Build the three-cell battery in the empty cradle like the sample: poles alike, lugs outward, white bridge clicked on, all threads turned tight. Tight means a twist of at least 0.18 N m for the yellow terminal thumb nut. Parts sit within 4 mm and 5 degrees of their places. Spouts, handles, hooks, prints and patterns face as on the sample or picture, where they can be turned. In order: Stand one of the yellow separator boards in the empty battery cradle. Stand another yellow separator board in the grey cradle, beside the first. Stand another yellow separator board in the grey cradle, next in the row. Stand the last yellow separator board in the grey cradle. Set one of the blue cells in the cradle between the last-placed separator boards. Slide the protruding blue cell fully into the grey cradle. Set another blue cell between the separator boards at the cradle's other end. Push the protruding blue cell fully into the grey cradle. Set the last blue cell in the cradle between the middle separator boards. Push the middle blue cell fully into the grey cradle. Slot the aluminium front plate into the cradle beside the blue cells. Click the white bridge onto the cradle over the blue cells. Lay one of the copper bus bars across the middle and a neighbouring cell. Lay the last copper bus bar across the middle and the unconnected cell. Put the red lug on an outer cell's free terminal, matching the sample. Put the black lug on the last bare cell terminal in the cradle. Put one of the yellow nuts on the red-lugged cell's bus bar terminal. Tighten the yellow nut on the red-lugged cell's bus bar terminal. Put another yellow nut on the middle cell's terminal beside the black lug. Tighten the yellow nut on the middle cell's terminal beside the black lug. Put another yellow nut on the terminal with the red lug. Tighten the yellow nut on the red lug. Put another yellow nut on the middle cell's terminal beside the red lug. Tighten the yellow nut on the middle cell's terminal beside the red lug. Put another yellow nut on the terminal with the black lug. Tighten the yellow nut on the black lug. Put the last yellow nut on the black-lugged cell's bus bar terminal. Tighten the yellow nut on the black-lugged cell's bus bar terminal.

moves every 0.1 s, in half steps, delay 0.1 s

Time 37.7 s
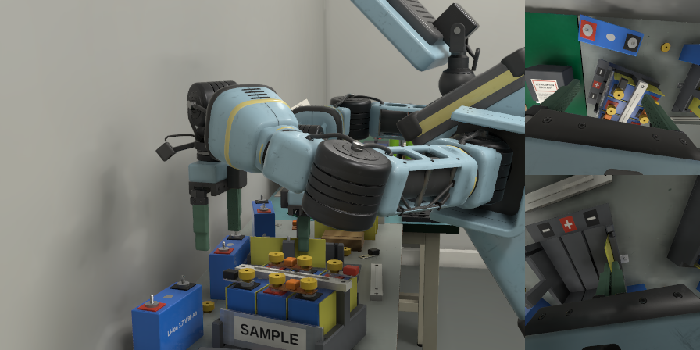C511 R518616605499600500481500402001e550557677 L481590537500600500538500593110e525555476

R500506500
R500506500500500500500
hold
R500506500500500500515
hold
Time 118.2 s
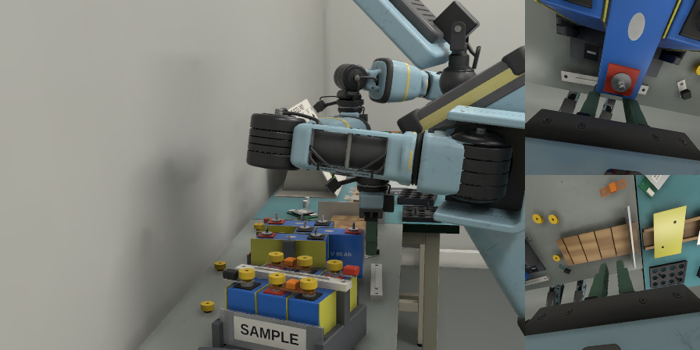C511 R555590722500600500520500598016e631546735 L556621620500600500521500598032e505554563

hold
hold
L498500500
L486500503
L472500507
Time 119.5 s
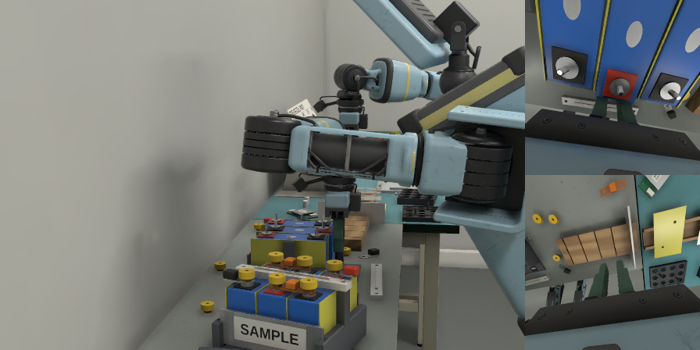C511 R555590722500600500520500598016e631546735 L539621624500600500521500598016e503554556

L488500503
hold
hold
hold
R501512508500500500513 L506494499
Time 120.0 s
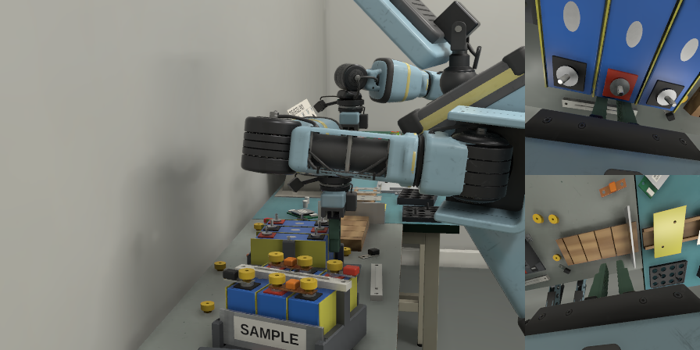C511 R555590722499600500520500598016e631546735 L537621624500600500521500598016e503554555

R502526518 L514484499
R505548532 L516456499
R508562541 L506430497
R510568545500502500500 L492416483
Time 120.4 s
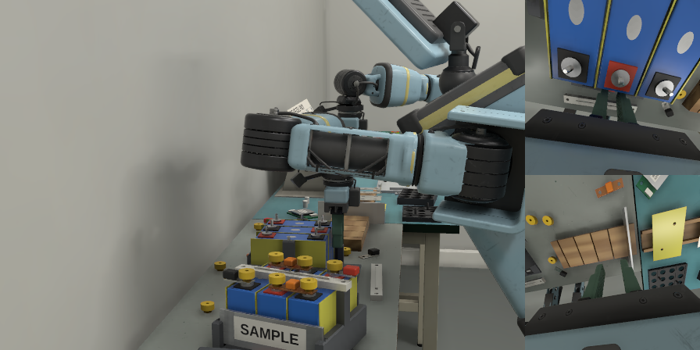C511 R555595726500600500520500598029e632549735 L539617624500600500520500598016e503552555

R510564543 L479416466e500452454
R507548532500502502500 L465434443e496464428
R504528520 L453456426e494482408
R501512510 L446474417e497494400
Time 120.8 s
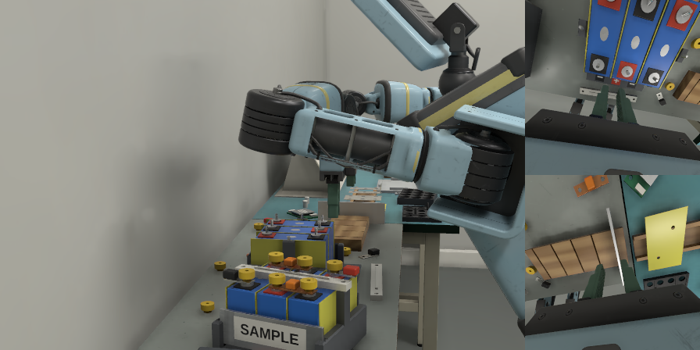C511 R557609735499600500521500598029e635554735 L535600617500600500520500598016e503543546

L442486413
R500500500 L442490415
L444492413
L444494413
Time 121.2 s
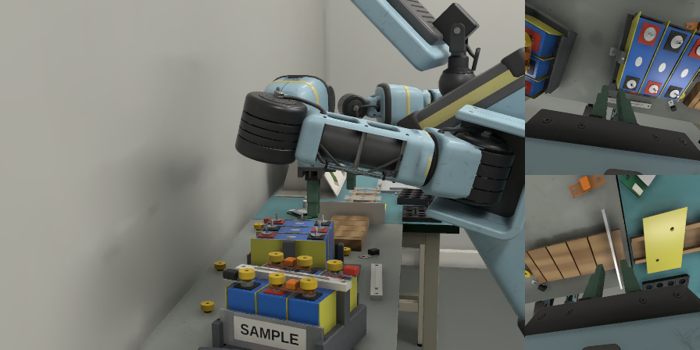C511 R557610736499600500521500598029e636554735 L523596599500600500520500598016e503543523

L444494413e527508403
L442492413
L444490415
L444492415
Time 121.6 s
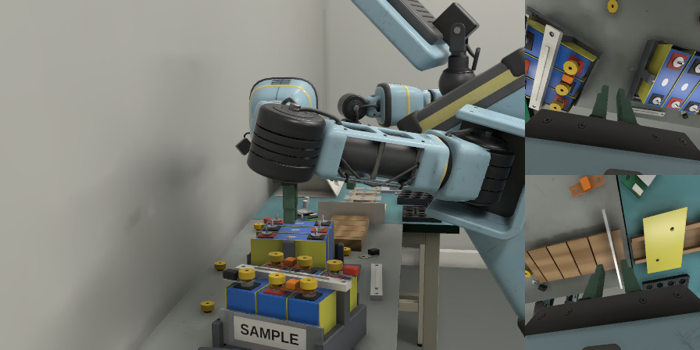C511 R557610736499600500521500598029e636554735 L510594580500600500520500598016e508546502

L442492413
L442492413
L444492415e539510444
L444492413e539510448
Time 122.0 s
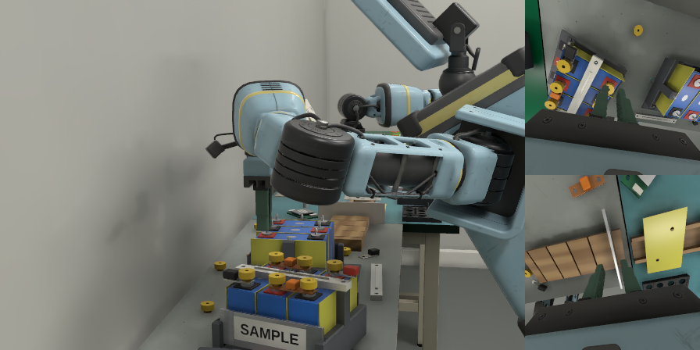C511 R557610736499600500521500598029e636554735 L498592561500600501520499598016e517550487

L444492415e536508457
L449494424
L456492436
L470496453
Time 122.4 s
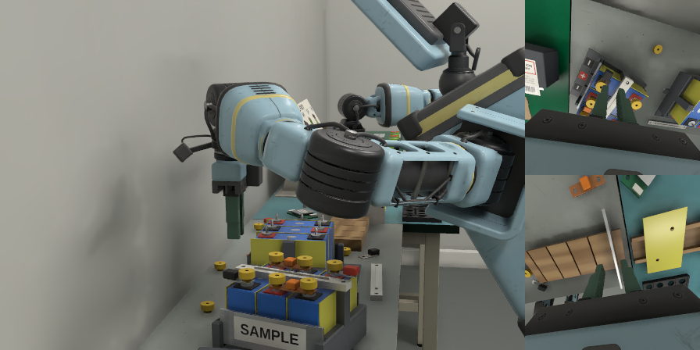C511 R557610736499600500521500598029e636554735 L486591543500600500520500598016e524552477

L481498470
L491498487
hold
L500500500
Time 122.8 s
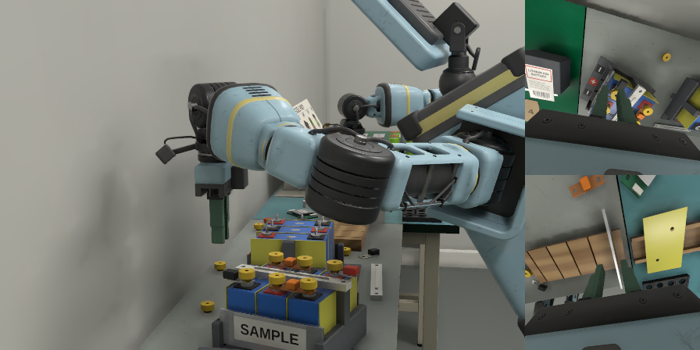C511 R557610736499600500521500598029e636554735 L481590536500600500520500598016e526553475

hold
R500502500 L500500500
R500512502
R500524504
R502540504500502500500
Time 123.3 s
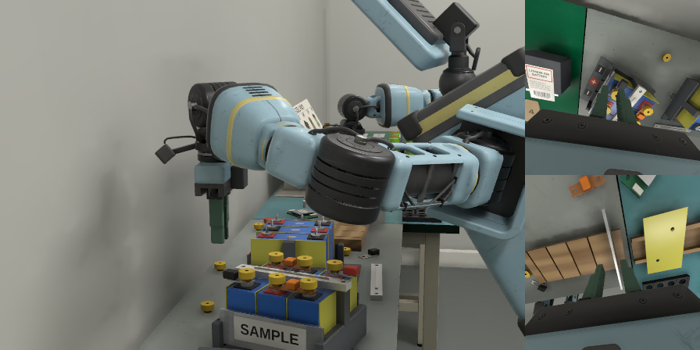C511 R557611736499600500521500598029e636554735 L481590536500600500520500598016e526553475

R502548504
R502542504
R500528502
R500514500
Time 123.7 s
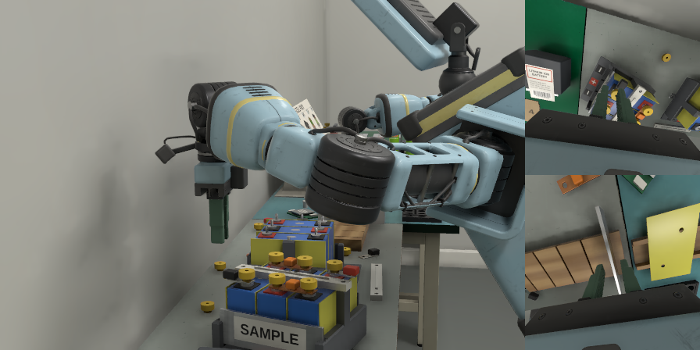C511 R558620737499600500522500598029e636557736 L481590536500600500520500598016e526553475

hold
hold
R500500500500500498471
hold
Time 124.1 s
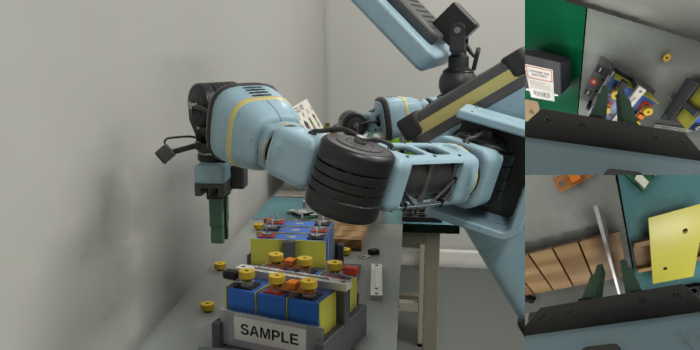C511 R558622737499600500522500598029e636557736 L481590536500600500520500598016e526553475

hold
hold
hold
hold
R500486500
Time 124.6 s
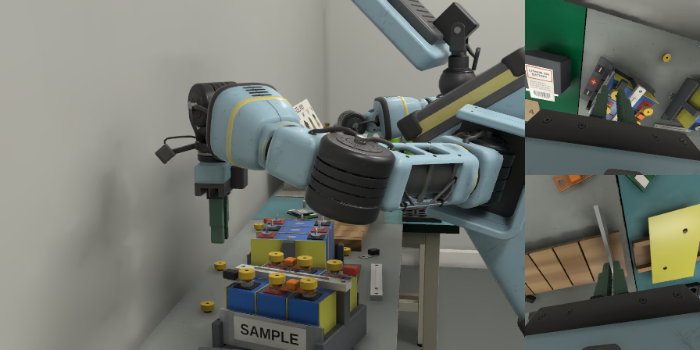C511 R558622737500600500522500598005e635557736 L481590536500600500520500598016e526553475

R500468500e504488498
R500444500e506480497
R500424498
R497408494502498500500
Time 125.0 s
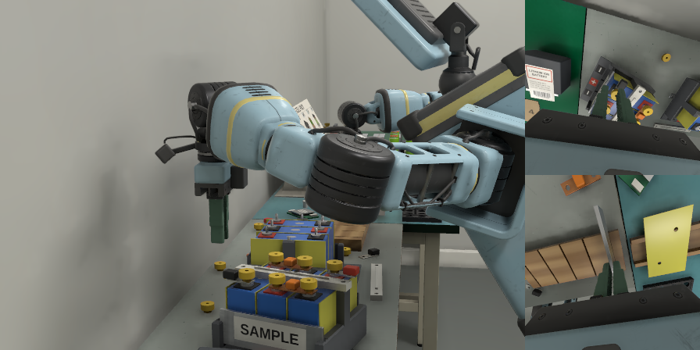C511 R558613737500600500522500598005e636555736 L481590536500600500520500598016e526553475

R497404486502494500500
R492426457500482500500
R485454427500470500500
R484476413500466500500
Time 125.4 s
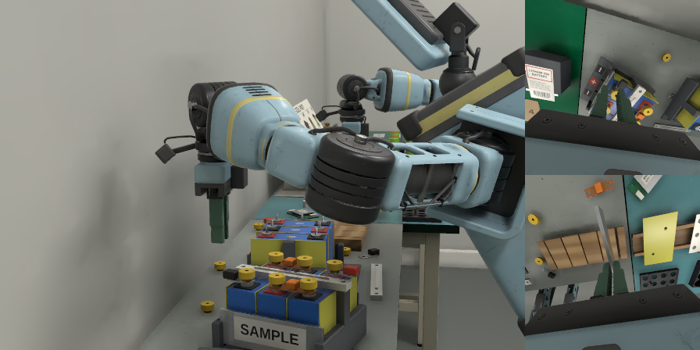C511 R557596730499600501513499599005e635551735 L481590536500600500520500598016e526553475

R484482411500464500500e470476497
R484486411498464498500e465470495
R484484411498464498500
R484486411500464500500
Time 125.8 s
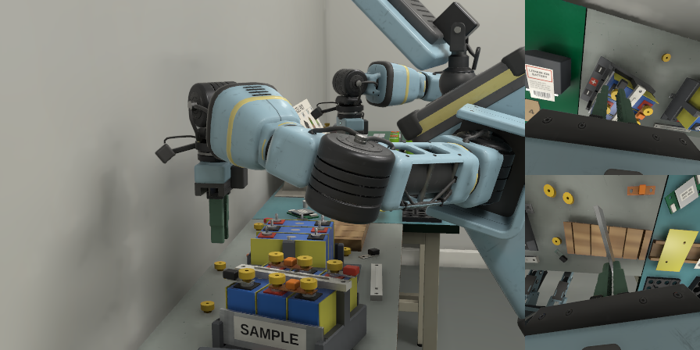C511 R553592711500600501486499599005e628546734 L481590536500600500520500598016e526553475

R484484411500464500500
R484484413500464500500
R484484413498464500500
R482486411498464500500e442468479
